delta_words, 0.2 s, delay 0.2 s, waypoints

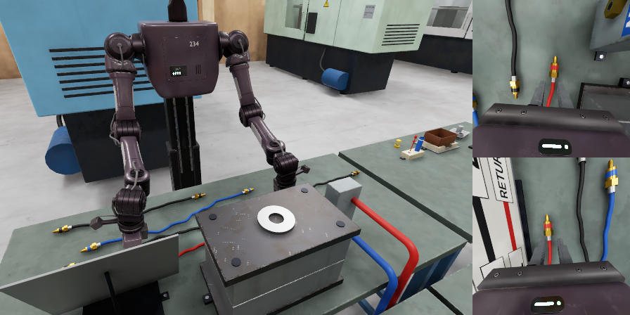R -311 669 536, -16 98 -7, -41 0 91, 24. L 205 670 768, 16 98 8, 41 1 -91, 24. Base. Camera 1586, 1 51 86, 100 -1 0

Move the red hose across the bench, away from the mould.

R right 2 down 41 near 3 tipaway 0 L right 2 down 40 near 1 tipaway 0 B500500500
